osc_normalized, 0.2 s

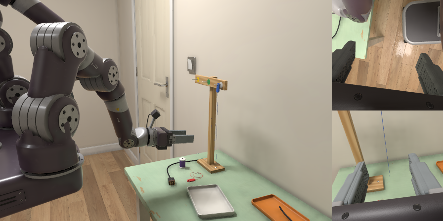R 560 -76 975, 94 -33 -11, -33 -94 8, 63. L 266 106 1130, 10 -31 -94, -95 24 -18, 94. Base. Camera -70 -764 1314, 59 76 -25, 79 -62 -1

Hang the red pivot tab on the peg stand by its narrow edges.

[-0.013, 0.009, -0.167, 0.084, 0.197, 0.000, -0.33, 0.000, 0.000, 0.000, 0.000, 0.000, 0.000, -1.00, 0.000, 0.000, 0.000]
